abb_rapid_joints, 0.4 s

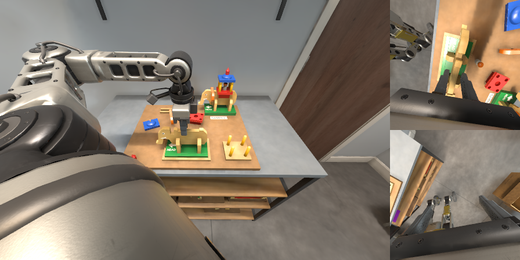R joints -23 126 40 111 -55 89 -141, 368 -285 1159, 0 0 -100, 0 -100 0, 110. L joints 100 83 -99 131 -89 90 1, 312 316 993, 0 0 -100, 73 69 0, 28. Torso joints 443. Base. Head 44 45. Camera 99 57 1318, 51 49 -71, 69 -72 0
T_ROB_R: MoveAbsJ [-22.6,125.9,39.9,110.5,-55.0,89.0,-140.5], vmax, fine, tool0;
T_ROB_R: g_MoveTo 110.0;
T_ROB_L: MoveAbsJ [100.1,83.3,-99.3,131.3,-88.7,89.9,1.2], vmax, fine, tool0;
T_ROB_L: g_MoveTo 27.8;
Set_torso [442.9];
Set_base [0.0,0.0,0.0];
Set_head [44.0,44.9];

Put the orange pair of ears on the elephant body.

T_ROB_L: MoveAbsJ [102.4,86.0,-94.9,122.8,-85.3,95.9,-24.1], vmax, fine, tool0;
T_ROB_L: g_MoveTo 35.8;
